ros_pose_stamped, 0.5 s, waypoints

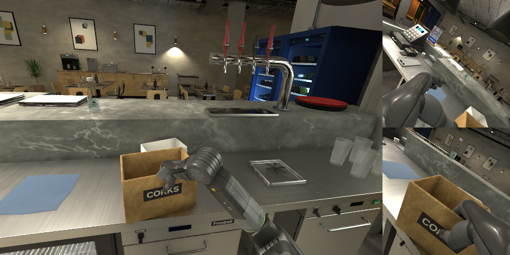R 405 -442 998, 29 4 -95, 88 -40 26, 1, tips 17 38 124, 20 56 126, 4 53 125, -13 50 122, -28 52 109. L 408 36 1352, 18 -93 -31, -98 -18 -2, 96, tips 15 12 123, 21 -106 124, 4 -106 125, -13 -107 122, -28 -104 102. Camera 78 -79 1394, 51 -79 -35, -83 -56 5
right_pose: {position: {x: 0.4048, y: -0.4418, z: 0.9980}, orientation: {x: 0.826, y: 0.544, z: 0.134, w: 0.067}}
right_gripper: {position: 0.0014}
right_thumb: {thumb_x: 0.0167, thumb_y: 0.0382, thumb_z: 0.1238}
right_index: {index_x: 0.0200, index_y: 0.0558, index_z: 0.1259}
right_middle: {middle_x: 0.0039, middle_y: 0.0533, middle_z: 0.1248}
right_ring: {ring_x: -0.0128, ring_y: 0.0504, ring_z: 0.1221}
right_little: {little_x: -0.0280, little_y: 0.0516, little_z: 0.1093}
left_pose: {position: {x: 0.4075, y: 0.0356, z: 1.3519}, orientation: {x: 0.619, y: -0.521, z: 0.455, w: 0.371}}
left_gripper: {position: 0.0960}
left_thumb: {thumb_x: 0.0150, thumb_y: 0.0120, thumb_z: 0.1231}
left_index: {index_x: 0.0211, index_y: -0.1056, index_z: 0.1242}
left_middle: {middle_x: 0.0040, middle_y: -0.1062, middle_z: 0.1253}
left_ring: {ring_x: -0.0126, ring_y: -0.1069, ring_z: 0.1215}
left_little: {little_x: -0.0281, little_y: -0.1044, little_z: 0.1022}

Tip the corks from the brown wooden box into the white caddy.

right_pose: {position: {x: 0.4079, y: -0.4458, z: 1.0407}, orientation: {x: 0.826, y: 0.543, z: 0.136, w: 0.070}}
right_gripper: {position: 0.0000}
right_thumb: {thumb_x: 0.0188, thumb_y: 0.0731, thumb_z: 0.1048}
right_index: {index_x: 0.0195, index_y: 0.0333, index_z: 0.1156}
right_middle: {middle_x: 0.0049, middle_y: 0.0442, middle_z: 0.1198}
right_ring: {ring_x: -0.0116, ring_y: 0.0444, ring_z: 0.1193}
right_little: {little_x: -0.0279, little_y: 0.0514, little_z: 0.1093}
left_pose: {position: {x: 0.4077, y: 0.0355, z: 1.3519}, orientation: {x: 0.619, y: -0.522, z: 0.455, w: 0.371}}
